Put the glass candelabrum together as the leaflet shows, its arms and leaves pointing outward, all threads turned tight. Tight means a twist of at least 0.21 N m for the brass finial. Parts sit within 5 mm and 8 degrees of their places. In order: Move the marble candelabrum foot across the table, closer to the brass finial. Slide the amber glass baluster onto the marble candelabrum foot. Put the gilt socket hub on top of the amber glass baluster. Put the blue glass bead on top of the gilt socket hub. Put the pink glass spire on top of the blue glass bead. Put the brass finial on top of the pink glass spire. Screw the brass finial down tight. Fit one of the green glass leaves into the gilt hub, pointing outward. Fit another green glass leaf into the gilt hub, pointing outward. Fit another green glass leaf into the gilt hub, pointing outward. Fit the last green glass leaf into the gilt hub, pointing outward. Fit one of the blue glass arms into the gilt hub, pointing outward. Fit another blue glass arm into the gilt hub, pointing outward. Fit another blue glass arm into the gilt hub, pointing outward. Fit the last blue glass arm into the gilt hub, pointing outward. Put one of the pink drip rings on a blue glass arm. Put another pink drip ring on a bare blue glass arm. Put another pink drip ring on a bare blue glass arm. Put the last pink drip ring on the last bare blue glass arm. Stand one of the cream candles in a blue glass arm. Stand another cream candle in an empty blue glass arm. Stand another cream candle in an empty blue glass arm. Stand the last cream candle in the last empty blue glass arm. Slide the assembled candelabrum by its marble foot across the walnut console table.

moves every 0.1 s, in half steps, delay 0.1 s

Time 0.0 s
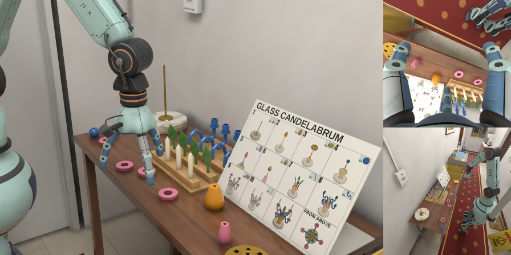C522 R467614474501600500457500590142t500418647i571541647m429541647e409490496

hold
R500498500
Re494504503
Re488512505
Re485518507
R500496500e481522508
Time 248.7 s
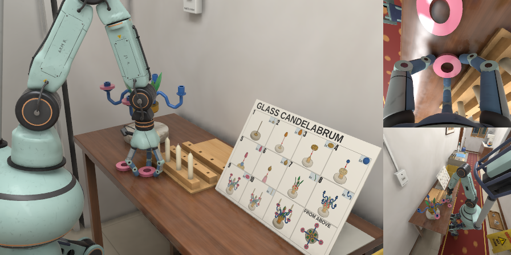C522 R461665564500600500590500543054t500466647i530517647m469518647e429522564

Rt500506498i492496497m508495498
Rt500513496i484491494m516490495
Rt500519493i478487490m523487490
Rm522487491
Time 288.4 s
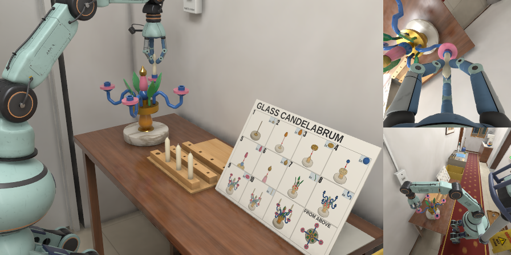C522 R461600674499600495566505575010t500486647i512506646m489506647e405539612

Rt500504499i497498499m504497498
Rt500499500i501500500m499500500
Rt500497500i503502500m497502500
Rt500495499i504502499m496502499
Rt500491499i509506500m491505499
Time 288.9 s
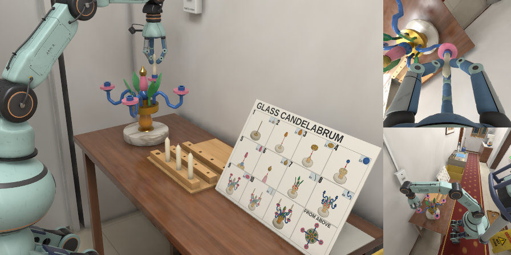C522 R461600674499600495566505575015t500484647i514507646m487508647e405539612

Ri506504500m493504499
Rt500496500m495503500
hold
hold
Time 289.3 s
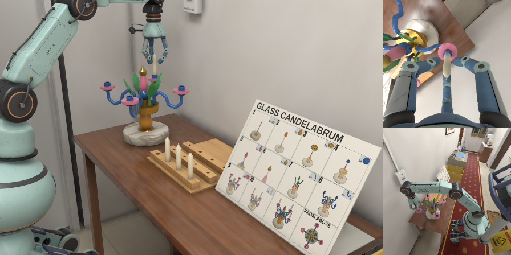C522 R461599674499600495566505575031t500476646i520511646m480511646e405539612

hold
R500474500
R500448500
R500432500
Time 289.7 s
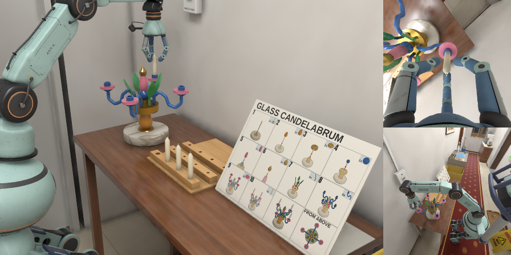C522 R461594674499600495566505575031t500476647i520511646m480512646e405539612

R503432492
R517458464
R530490435i501501500
R539518418502500500500
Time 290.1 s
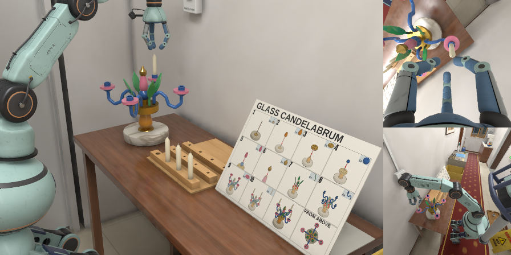C522 R465585667499600495566505575031t500476647i520511646m480512646e405537609

R540536414
R538544414
R540546414500502500500
R540544412
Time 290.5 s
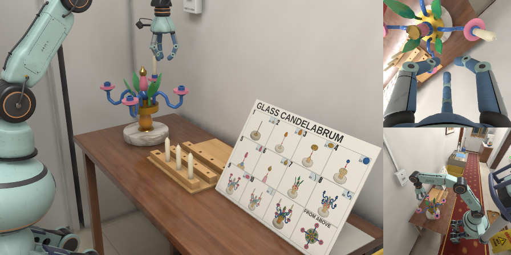C522 R474594648499600496566504575032t500476647i521512646m480512646e405530598

R538544410502500498500
R530544411502500498500
R524544407
R520546408
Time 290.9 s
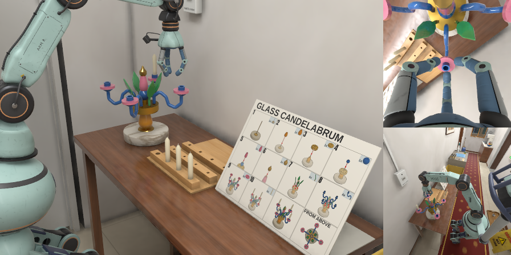C522 R481603629500600497566502575032t500476647i521512646m479512646e405527591

R513548406500502500500
R503544405
R497544404502500500500
R493544406
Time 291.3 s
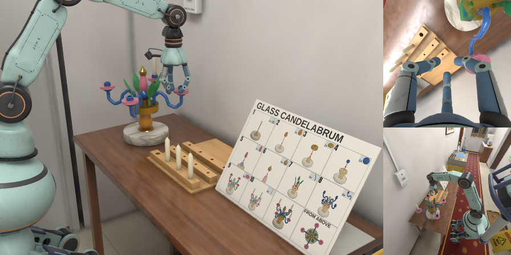C522 R483612611499600498567502574032t500476647i521512646m479512646e405525586

R489544405
R487544405
R487544405500502498500
R489544407
